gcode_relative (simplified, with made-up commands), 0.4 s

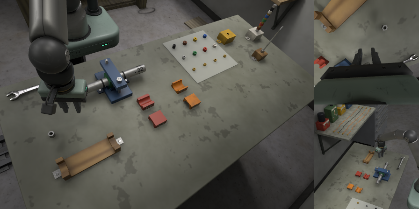R 506 -160 84, 0 1 -100, -49 -87 -1, 27. Camera 861 -184 631, -37 41 -83, 54 82 17

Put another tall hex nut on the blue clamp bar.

G91 G1 X10.9 Y-63.1 Z-21.5 A-0.4 B0.0 C27.7 S26.5
